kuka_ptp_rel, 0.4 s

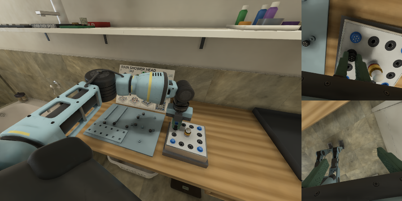R joints 30 115 17 123 -55 96 -143, 315 -386 316, 0 0 -100, 0 -100 0, 110. L joints 115 27 -99 87 93 -83 72, 541 129 93, 0 0 -100, 22 -97 0, 16. Torso joints 448. Base. Head 32 36. Camera 164 46 517, 69 43 -59, 53 -85 0

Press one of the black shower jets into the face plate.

R: PTP_REL {A1 -0.17, A2 0.14, A3 0.12, A4 -0.20, A5 0.05, A6 -0.05, A7 -0.13}
L: PTP_REL {A1 -0.49, A2 -0.34, A3 -1.89, A4 -0.39, A5 -0.26, A6 2.13, A7 -0.10}
L: GRIP(0.4)
